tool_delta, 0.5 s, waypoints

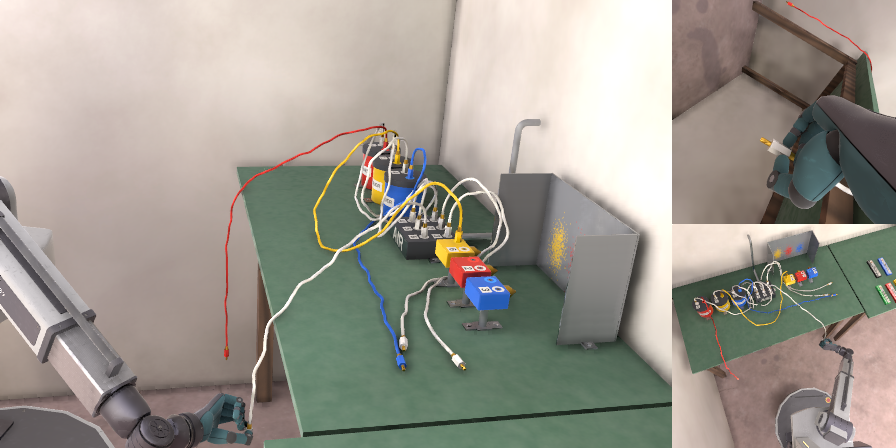R -109 940 1216, 96 25 15, -18 8 98, 0, tips 17 34 104, 19 60 104, 6 36 87, -8 31 78, -18 32 70. Base. Camera 1518, 2 38 93, 100 -5 0

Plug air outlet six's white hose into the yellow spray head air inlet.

R501500499500500500501t501504498i501495498m500498495r500499495l502499494 B500500500
